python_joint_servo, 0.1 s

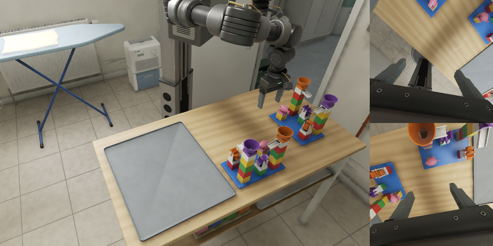R joints 104 32 -115 110 -70 4 17, 496 -237 286, 1 0 -100, -51 -86 0, 80. L joints 123 -4 -97 126 -63 21 -137, 316 -12 412, 0 0 -100, 0 -100 0, 110. Torso joints 917. Base. Camera 656 -1144 953, -39 62 -68, 85 53 1
right.servo_j([1.810, 0.561, -2.006, 1.922, -1.215, 0.076, 0.299])
right.gripper.move(0.080)
left.servo_j([2.140, -0.068, -1.692, 2.198, -1.097, 0.363, -2.393])
left.gripper.move(0.110)
torso.move(0.917)
base.move(0.000, 0.000, 0.000)

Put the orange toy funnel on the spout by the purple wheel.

right.servo_j([1.821, 0.503, -1.986, 2.132, -1.207, 0.030, 0.555])
left.servo_j([2.139, -0.068, -1.693, 2.199, -1.096, 0.360, -2.392])
